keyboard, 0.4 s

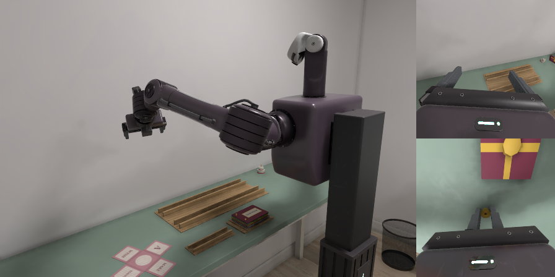R 556 625 1697, 0 100 0, 13 0 99, 22. L -230 227 995, -22 56 80, 95 -8 32, 110. Base. Camera 648, -1 25 97, 100 3 0

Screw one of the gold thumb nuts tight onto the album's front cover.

R> a18 r58 s21 q4 x6
